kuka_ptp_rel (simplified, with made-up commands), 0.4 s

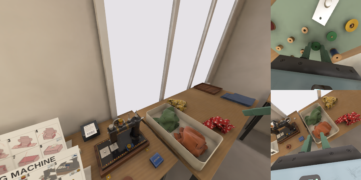R joints 132 96 -89 128 -86 78 22, 376 -408 1249, 66 17 -73, 24 -97 -1, 30. L joints 105 132 -127 78 -87 57 -65, -59 743 839, 0 1 -100, -20 -98 -1, 30. Torso joints 508. Base. Camera 118 2 1463, 89 2 -45, 2 -100 0

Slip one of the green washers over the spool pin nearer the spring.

R: PTP_REL {A1 -0.11, A2 -0.10, A3 -0.15, A4 -0.04, A5 -0.10, A6 -0.10, A7 0.04}
L: PTP_REL {A1 -11.16, A2 5.77, A3 11.91, A4 17.66, A5 -1.49, A6 4.06, A7 6.13}
L: GRIP(26.5)
